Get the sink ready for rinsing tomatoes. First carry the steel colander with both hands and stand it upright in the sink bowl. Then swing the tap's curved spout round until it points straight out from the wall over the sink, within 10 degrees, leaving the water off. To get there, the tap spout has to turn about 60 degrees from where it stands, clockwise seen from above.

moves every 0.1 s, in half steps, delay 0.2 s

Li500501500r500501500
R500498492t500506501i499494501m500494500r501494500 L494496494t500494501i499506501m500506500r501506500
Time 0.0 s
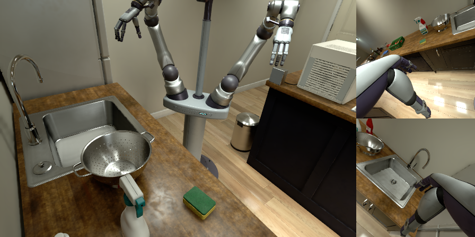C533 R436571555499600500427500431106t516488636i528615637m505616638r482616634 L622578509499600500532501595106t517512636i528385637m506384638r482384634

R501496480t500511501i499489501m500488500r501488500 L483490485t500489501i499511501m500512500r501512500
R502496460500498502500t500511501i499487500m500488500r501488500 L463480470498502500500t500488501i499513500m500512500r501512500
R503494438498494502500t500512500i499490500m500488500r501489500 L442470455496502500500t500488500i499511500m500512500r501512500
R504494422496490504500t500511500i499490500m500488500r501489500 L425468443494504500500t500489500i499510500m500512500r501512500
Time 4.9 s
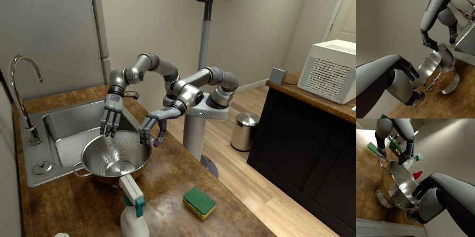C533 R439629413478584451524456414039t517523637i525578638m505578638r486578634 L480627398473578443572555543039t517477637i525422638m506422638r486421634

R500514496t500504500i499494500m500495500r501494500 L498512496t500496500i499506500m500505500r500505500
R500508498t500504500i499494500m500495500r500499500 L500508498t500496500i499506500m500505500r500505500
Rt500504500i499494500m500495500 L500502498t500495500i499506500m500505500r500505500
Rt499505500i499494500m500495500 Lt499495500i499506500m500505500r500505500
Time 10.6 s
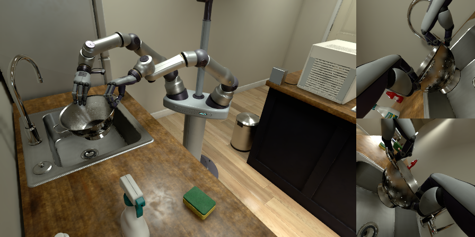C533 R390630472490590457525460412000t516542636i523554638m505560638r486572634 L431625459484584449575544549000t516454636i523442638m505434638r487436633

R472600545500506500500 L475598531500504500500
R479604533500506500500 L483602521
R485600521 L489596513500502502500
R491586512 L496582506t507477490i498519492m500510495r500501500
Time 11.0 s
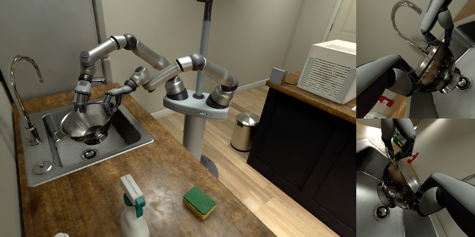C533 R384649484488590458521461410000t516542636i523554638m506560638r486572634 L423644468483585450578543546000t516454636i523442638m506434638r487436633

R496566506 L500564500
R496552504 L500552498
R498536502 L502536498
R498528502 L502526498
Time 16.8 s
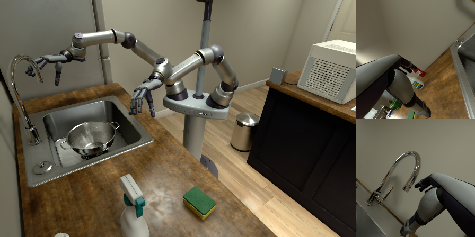C533 R341610493471576442457436437106t516488636i528615637m506615638r482616634 L469617432504579439553550569106t517512635i528386637m505385638r482384634

R552502496502490510500
R564504491503488512500
R575502485503484516500
R579502476505480520500
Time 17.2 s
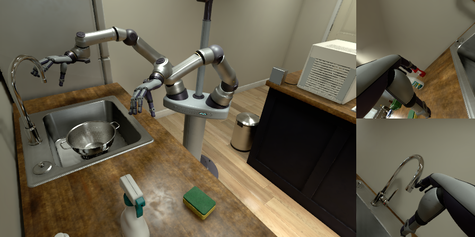C533 R347610492469575442462434435106t516488636i528615637m505615638r482616634 L469617432504579439553550569106t517512635i528386637m506385638r482384634

R578500464505478520500
R574500455505480520500
R566498449505482520500i500501500
R552498450505482518500
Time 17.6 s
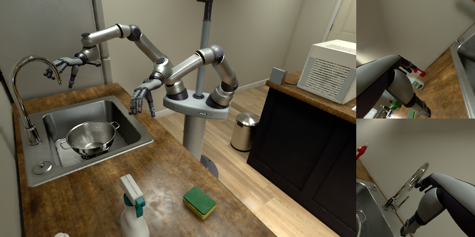C533 R365610487467572439481432429106t516488636i528614637m506615638r482616634 L469617432504579439553550569106t517512635i528386637m505385638r482384634

R536498456503486514500
R524498465502490510500
R515500477502494506500
R507500486
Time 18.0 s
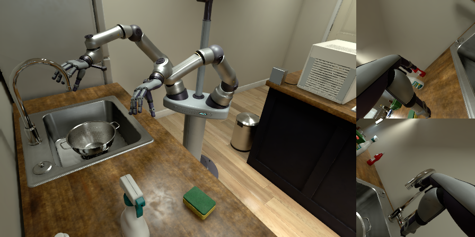C533 R377610476465570437499433426106t516488636i528615637m506615638r482616634 L469617432504579439553550569106t517512635i528386637m506385638r482384634

R502498496500498502500
hold
hold
R498502504
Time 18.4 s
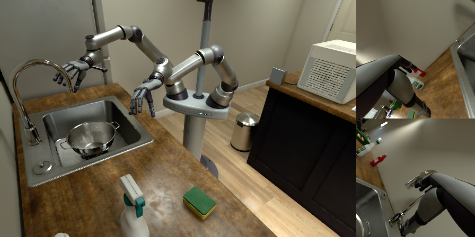C533 R379610472465569437504434425106t516488636i528615637m505615638r482616634 L469617432504579439553550569106t517512635i528386637m505385638r482384634

R501504512
R507508528500498498500
R520512539502494498500
R542514540502488494500
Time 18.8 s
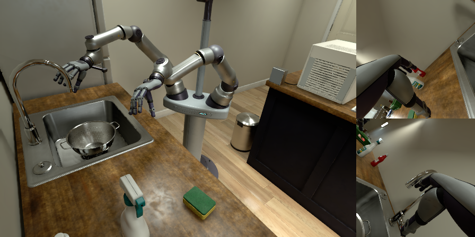C533 R379610474465569437504434425106t516488636i528615637m506615638r482616634 L469617432504579439553550569106t517512635i528386637m506385638r482384634

R564508533502484490500
R577504522503480488500
R584498508505476486500
R586494496507474484500
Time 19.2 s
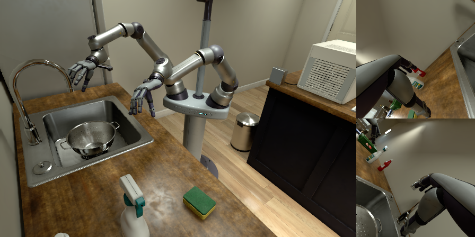C533 R388612482473571435507434425106t516488636i528615637m505615638r482616634 L469617432504579439553550569106t517512635i528386637m505385638r482384634

R586492490509474484500
R579492486513476485500
R571490487515480487500
R552490490512486489500
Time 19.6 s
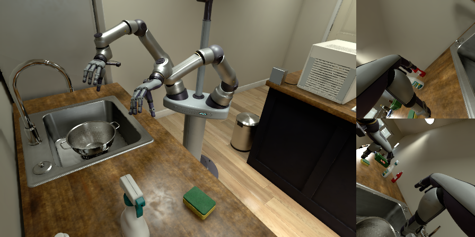C533 R405612482490575435513436424106t516488636i528615637m505615638r482616634 L469617432504579439553550569106t517512635i528386637m505385638r482384634

R530492493508492494500
R514496495
hold
hold
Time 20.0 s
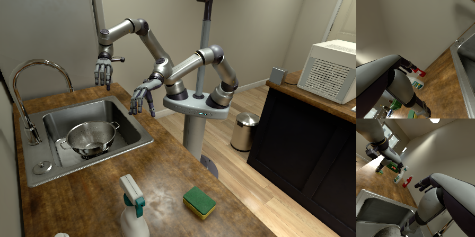C533 R420610480506581442518442420106t516488636i528615637m506615638r482616634 L469617432504579439553550569106t517512635i528386637m505385638r482384634

hold
hold
hold
hold
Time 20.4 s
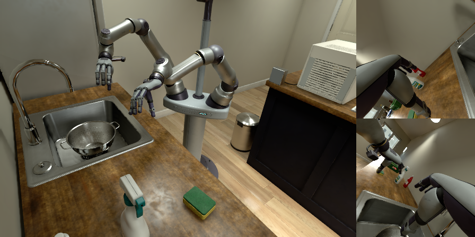C533 R421610479506582443518443420106t516488636i528615637m506615638r482616634 L469617432504579439553550569106t517512635i528386637m505385638r482384634

hold
hold
hold
hold
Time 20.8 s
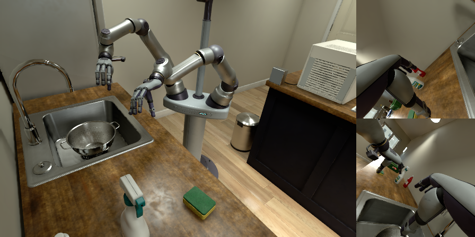C533 R420610479506582443518443420106t516488636i528615637m505615638r482616634 L469617432504579439553550569106t517512635i528386637m506385638r482384634

done
